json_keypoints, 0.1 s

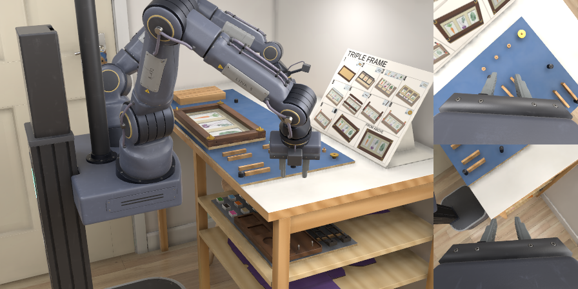R 346 -442 122, 24 41 -88, 87 -50 0, 39. L 575 -60 99, 23 -30 -93, -74 -68 4, 39. Camera -257 -1450 653, 35 86 -37, 92 -38 -3
{"right": {"points": [317.5, -491.3, 228.3, 320.3, -427.7, 122.4, 371.5, -457.3, 122.5]}, "left": {"points": [547.4, -23.3, 210.5, 552.9, -79.8, 100.7, 596.2, -39.9, 98.2]}}

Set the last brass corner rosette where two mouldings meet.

{"right": {"points": [317.6, -491.3, 228.3, 320.4, -427.5, 122.4, 371.6, -457.1, 122.4]}, "left": {"points": [568.3, -68.3, 206.1, 573.7, -128.2, 98.1, 620.2, -91.8, 96.4]}}
